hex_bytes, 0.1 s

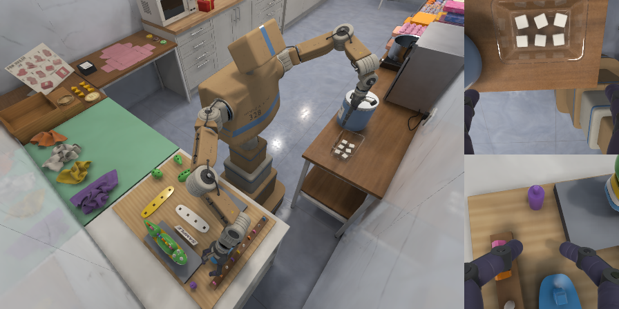R -169 1026 203, -48 82 -31, -58 -3 81, 38, tips 0 -28 146, 0 26 147. L 588 873 920, 0 100 0, -65 0 -76, 126, tips 0 75 146, 0 -74 147. Base. Camera 1915, -5 79 61, 100 7 0

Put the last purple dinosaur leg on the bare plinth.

8C37DE8A77FA81C830B428008008008008008008018067FE800800800000800800800800800800800800800
